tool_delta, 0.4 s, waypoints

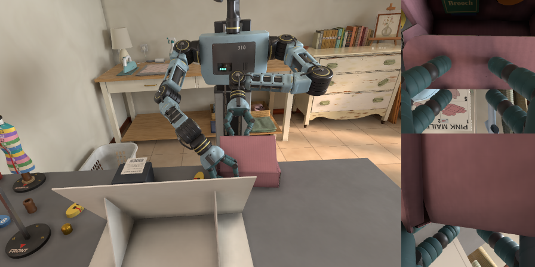R 73 516 624, 62 73 -29, 78 -61 12, 17, tips 18 -17 131, 19 16 131, -19 16 131, -19 -17 131. L 114 415 761, -7 69 -72, 100 0 -9, 33, tips 18 26 131, 19 -23 131, -19 -24 130, -19 26 130. Base. Camera 1332, -3 47 88, 100 6 0

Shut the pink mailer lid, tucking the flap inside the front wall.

R501500501499501498499t500501501i500502501m500500500r500501500 L537501530498500499502i500499500m500498502r500500500 B500500500
